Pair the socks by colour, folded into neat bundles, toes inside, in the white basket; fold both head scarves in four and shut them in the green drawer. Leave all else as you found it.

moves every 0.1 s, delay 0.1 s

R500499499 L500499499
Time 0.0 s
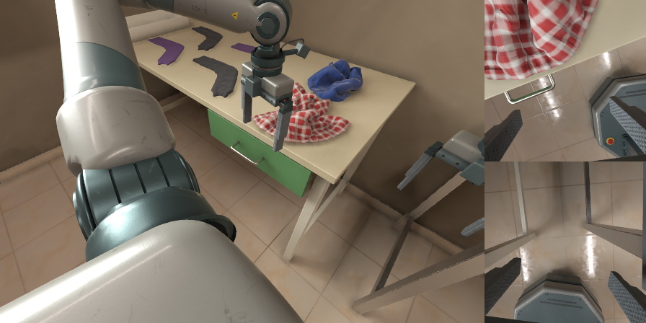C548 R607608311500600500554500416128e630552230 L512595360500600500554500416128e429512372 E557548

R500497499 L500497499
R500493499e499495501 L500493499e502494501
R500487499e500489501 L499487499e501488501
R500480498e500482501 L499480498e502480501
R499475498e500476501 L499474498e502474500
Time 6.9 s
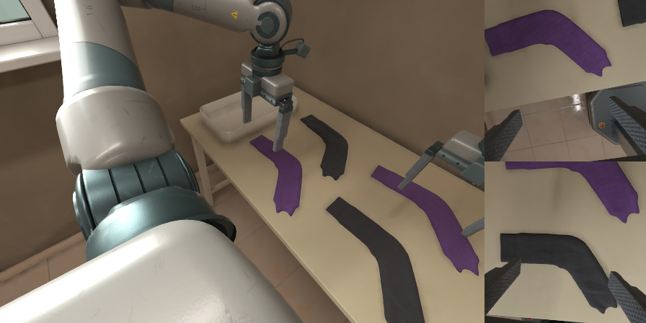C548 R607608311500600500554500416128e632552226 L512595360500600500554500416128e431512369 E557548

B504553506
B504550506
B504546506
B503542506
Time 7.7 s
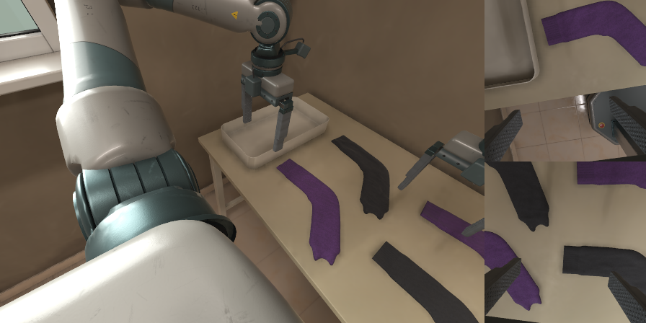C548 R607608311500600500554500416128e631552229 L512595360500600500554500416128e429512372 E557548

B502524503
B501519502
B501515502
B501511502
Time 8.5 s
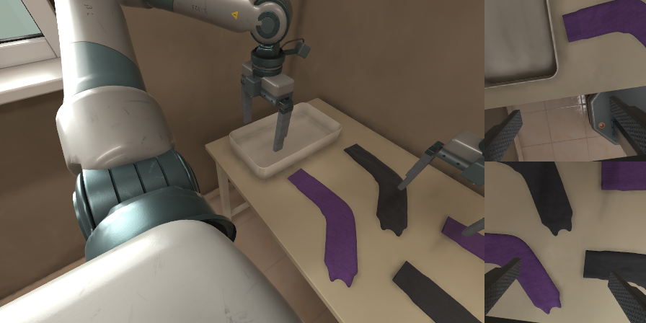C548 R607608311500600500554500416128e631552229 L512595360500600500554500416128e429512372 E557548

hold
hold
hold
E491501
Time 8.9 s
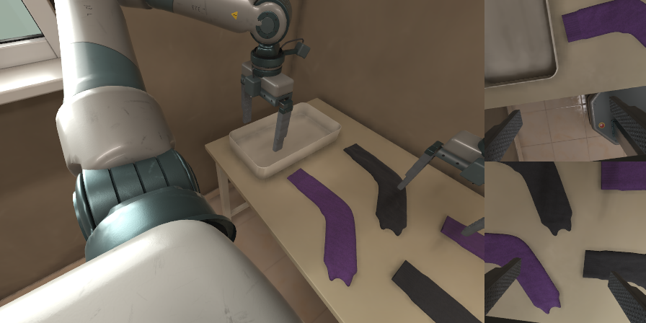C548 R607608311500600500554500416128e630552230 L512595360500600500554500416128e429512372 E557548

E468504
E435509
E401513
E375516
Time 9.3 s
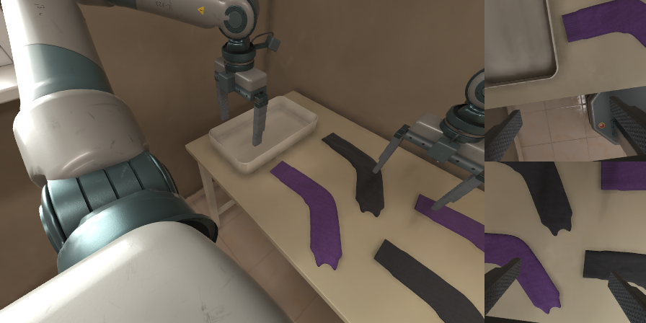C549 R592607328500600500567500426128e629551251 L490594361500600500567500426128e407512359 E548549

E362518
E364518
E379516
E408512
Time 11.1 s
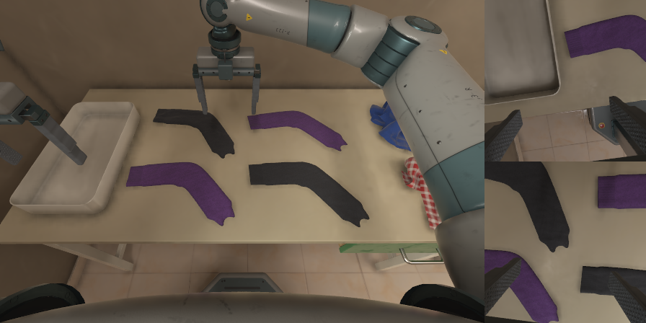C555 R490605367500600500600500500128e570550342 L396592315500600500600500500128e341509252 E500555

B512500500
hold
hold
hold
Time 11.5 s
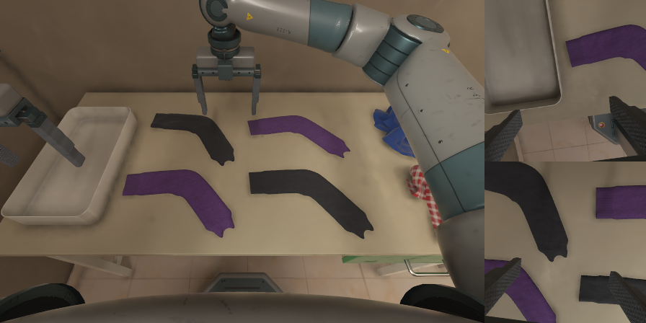C555 R490605366500600500600500500128e571549341 L396592313500600500600500500128e341510250 E500555

hold
hold
hold
hold
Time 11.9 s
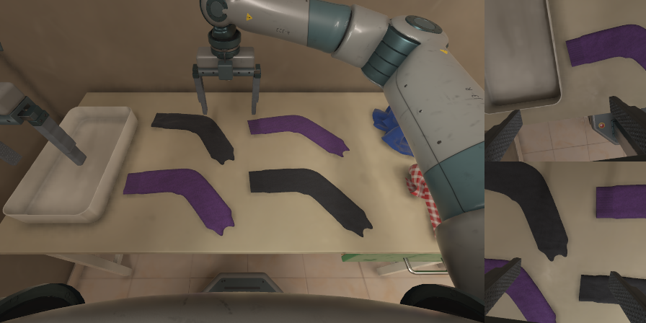C555 R490605367500600500600500500128e570549341 L396592314500600500600500500128e341509250 E500555

hold
hold
hold
hold
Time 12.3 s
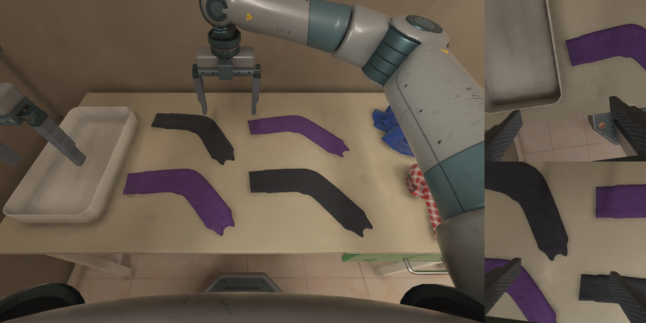C555 R490605366500600500600500500128e570549342 L396592314500600500600500500128e341510251 E500555

hold
L500499499
L498499500501499499500
L495499502501498499500
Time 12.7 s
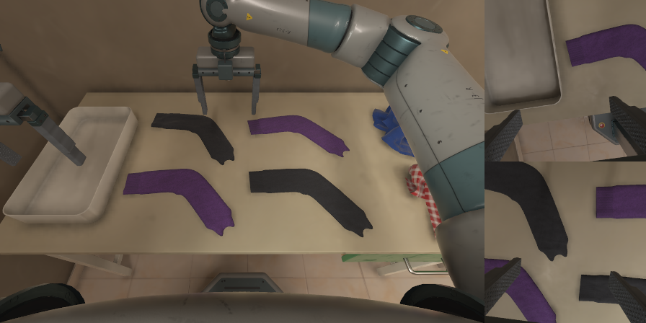C555 R490605366500600500600500500128e570549342 L396592314500600500600500500128e341509251 E500555

L492500504502497498500
L490500506502496498500e495511494
L487501508503494497500e494514491
L484503510503493496500e493517490
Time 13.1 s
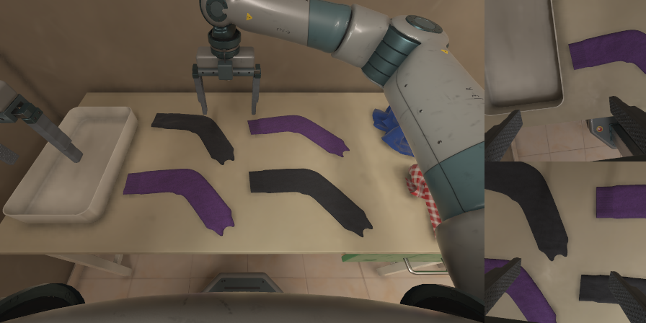C555 R490605366500600500600500500128e570549342 L393592316503600502600497503128e339513249 E500555

L482504511503493496500
L480506513503493495500
L478508514503492495500e491531492
L478511515503492494500e490535490
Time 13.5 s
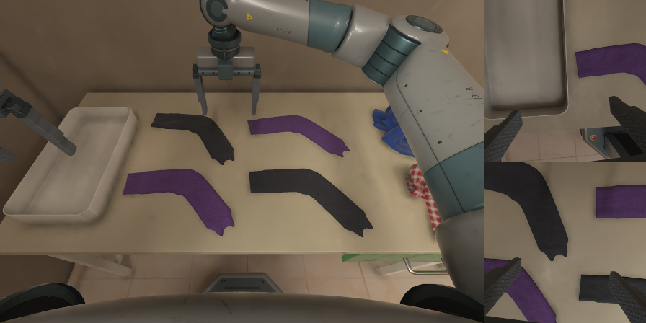C555 R490605366500600500600500500128e570549342 L387594320508600505599492511128e337520245 E500555

L478514516503491493500e492538494
L479517517503492493500
L480521518503492492500e494546499
L483524520502493492500e495548502
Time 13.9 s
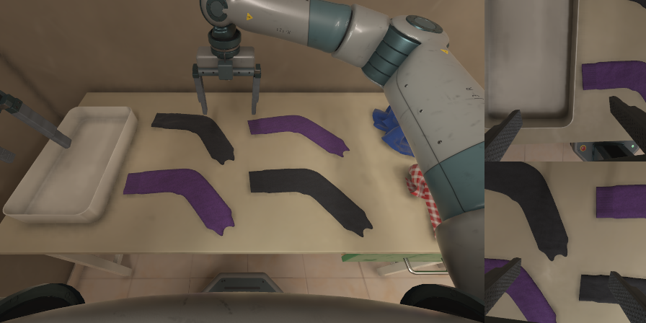C555 R490605366500600500600500500128e571549342 L380599326515598509597483520128e334533242 E500555

L486528522502494492500e497554507
L490531523501495492500e499556513
L495534526500496492500e502558518
L501535529500497492500e506557526
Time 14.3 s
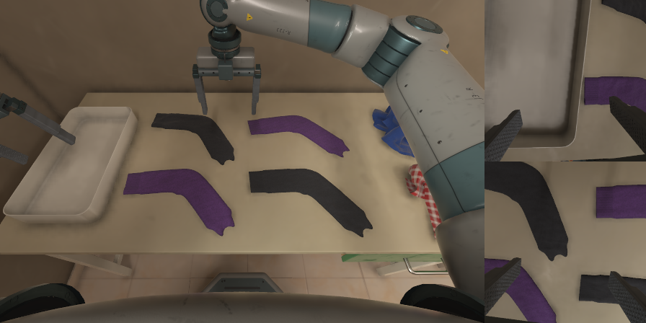C555 R490605366500600500600500500128e571549342 L376607332523597512593474525128e333549244 E500555

L509537534499499492500e510559535
L515536537499500493500e513553539
L521535539499502494500e517549545
L527533541499504495500e520543549
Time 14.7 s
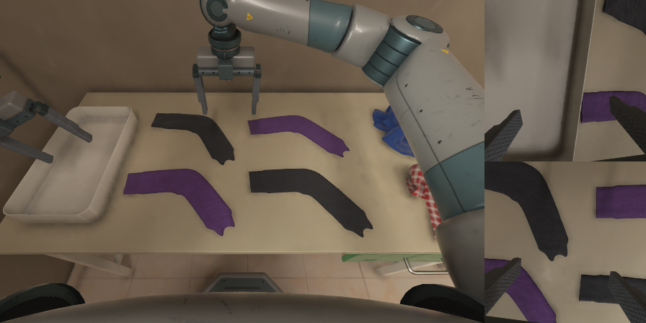C555 R490605366500600500600500500128e571549342 L377620344533594511590465528128e335566252 E500555

L532530542498505496500e524537555
L536527544498506498500e527530558
L540522545498507500500e530524560
L543517545499509501500e532517561
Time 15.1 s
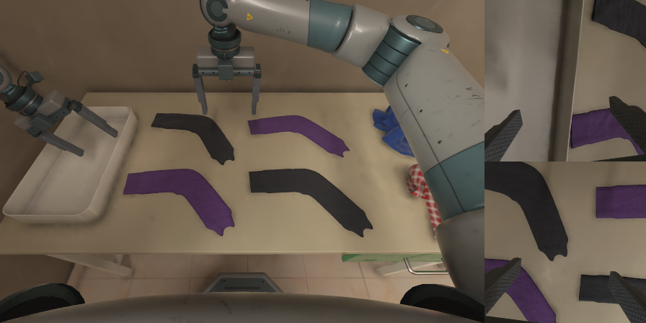C555 R490605366500600500600500500128e571549342 L387631358538592507589461524128e342578269 E500555

L544512545499510502500e535510562
L544507544500510504500e536504560
L544503543500510506500e538497560
L541499541500510507500e539492558
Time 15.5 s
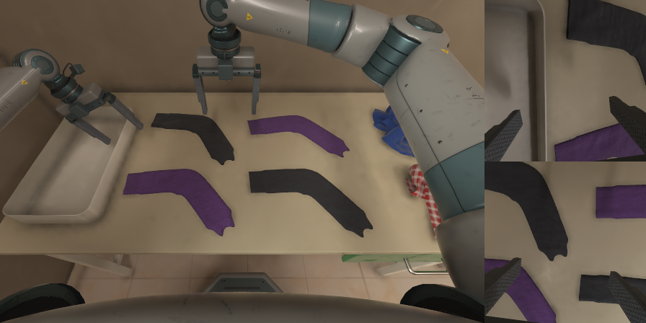C555 R490605366500600500600500500128e571549341 L399635371537593502592463515128e352583288 E500555

L537496539500509508500e538485554
L531494536500508509500e537482549
L526492534501507510500e536479545
L521491532501507511500e535478540
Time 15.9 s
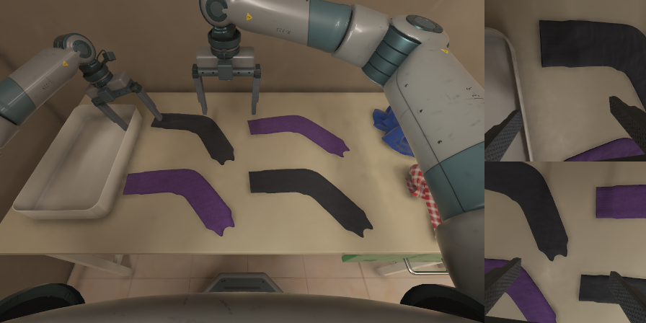C555 R490605366500600500600500500128e570549341 L412635385528596497596472505128e364579305 E500555

L517488530502506511500e532476535
L513486528502505511500e531475532
L510485525502504511500e529475528
L508484523502504510500e527476524
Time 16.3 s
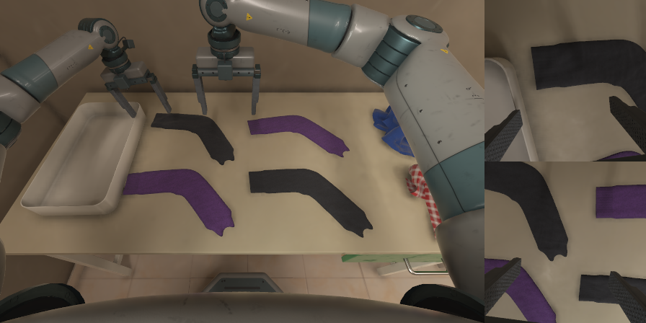C555 R490605366500600500600500500128e570549341 L417632395516599497599484498128e374571317 E500555

L506484520502503509500e526478523
L504484518502503508500e523479519
L503485515502502508500
L502486512502502507500
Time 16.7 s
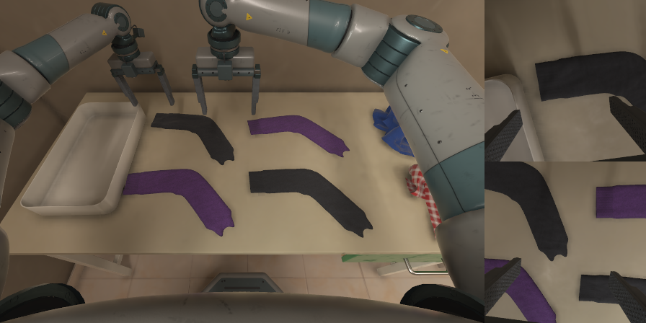C555 R490605366500600500600500500128e570549341 L419627402506600498600494494128e381563324 E500555

L502488509502501505500
L502491506502501503500
L501494503501500502500
hold
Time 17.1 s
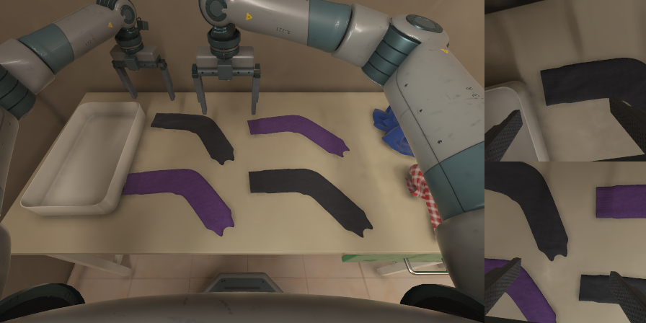C555 R490605366500600500600500500128e570549341 L419624405501600499600499493128e385560327 E500555

hold
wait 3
L502498497
hold
hold
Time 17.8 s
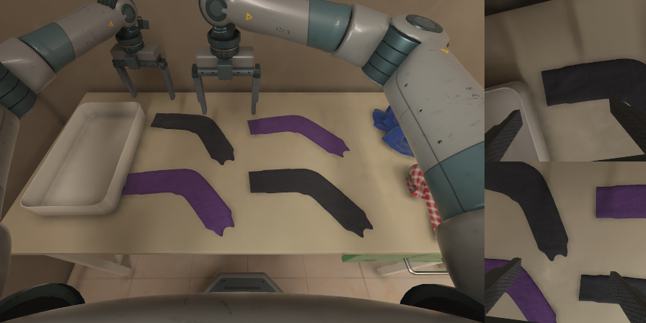C555 R490605366500600500600500500128e570549341 L420623406500600500600500493128e386559327 E500555

L501498498
hold
hold
R499508499500507500490 L501503499500500500490
R497517499500514500481 L501508500500500500481
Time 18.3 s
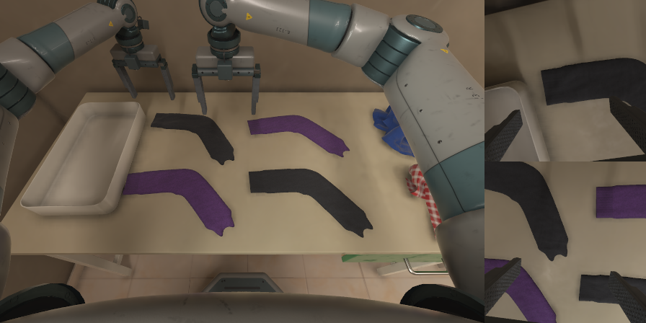C555 R490605366500600500600500500123e570549341 L420623405500600500600500493125e385559327 E500555

R495525498500520500500 L501513500
R494528499500522500490 L501514501500500500490
R493528498500523500500 L501514501
R494528499501523500490 L501513501501501500490
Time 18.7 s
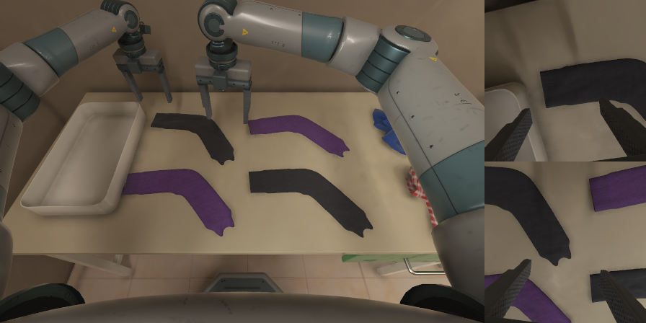C555 R488613366500600499598499479099e569553341 L420627406500600499600500493099e386561327 E500555

R494528498501523501500 L501513500
R494529498501523501490 L501514500501500500490
R494528499500523501500 L501514500
R493528499500523500490 L501514501500500500490
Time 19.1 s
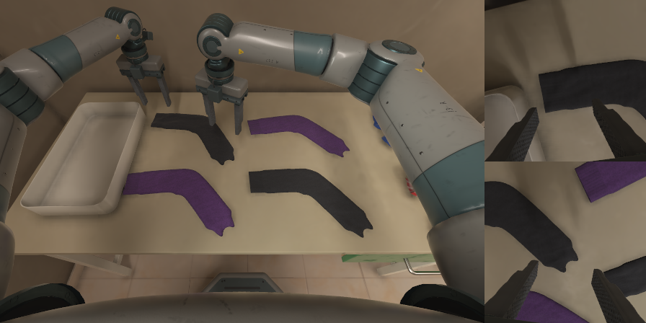C555 R485622366500600500589500454079e567559341 L420632406500600500600500492079e386563327 E500555

R493528499500523500500 L501514501
R494528498500523500491 L501514501500500501491
R494528499501523500500 L501514500
R494528499501522500490 L501513500501500500490
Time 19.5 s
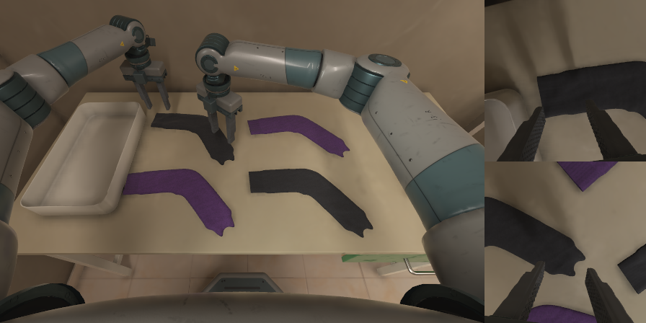C555 R483632366500600500574500433060e565565341 L420637407500600500600500492060e388566327 E500555

R494528499501522500500 L501513500
R495527499500521500500 L500513500500500500500
R496520499500516501500 L501509500
R498510499
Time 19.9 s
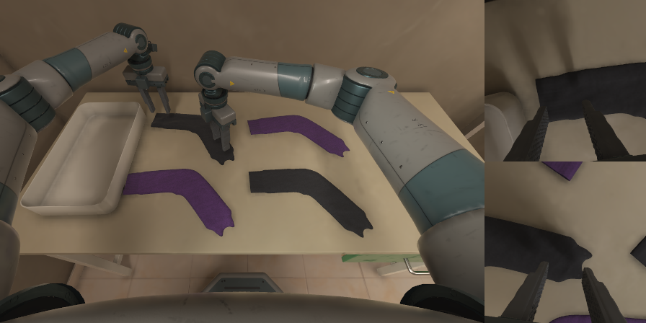C555 R481641366501600500555500417050e562571340 L420642408500600500600500492050e388568328 E500555

hold
hold
hold
hold
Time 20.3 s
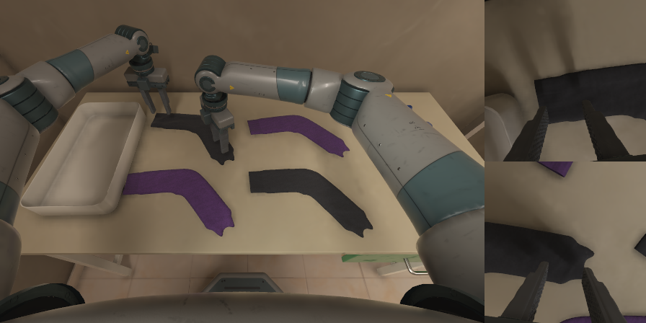C555 R480643366500600500551500414050e562573339 L420643408500600500600500492050e389569328 E500555

hold
hold
R502498498
hold
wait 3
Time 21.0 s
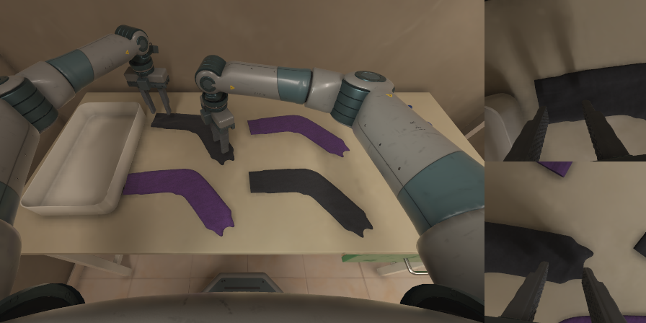C555 R481643366500600500551500414050e562573339 L420643408500600500600500492050e389569328 E500555

R500507501 L501507499
R499516502 L501515500
R498523503 L500523500
R498524504 L500524500
R499518502 L500517499
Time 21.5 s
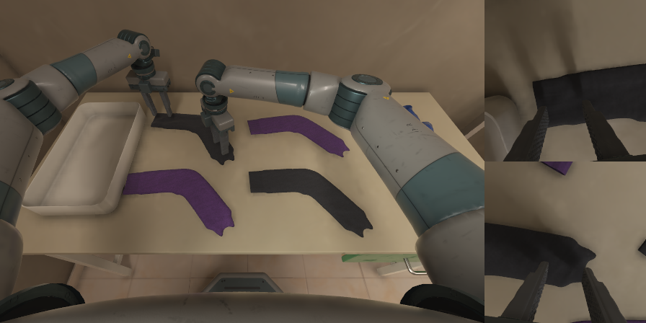C555 R480647366500600500551500414050e561575339 L420647408500600500600500492050e390570328 E500555

hold
hold
L501499499
hold
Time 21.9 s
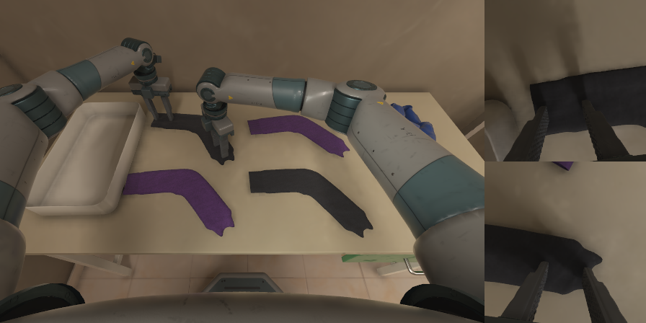C555 R480651367500600500551500414050e560577338 L420651408500600500600500492050e391573328 E500555

hold
L501499499
R501500499 L501500499
R501502499 L501501499
R501503499 L501502499
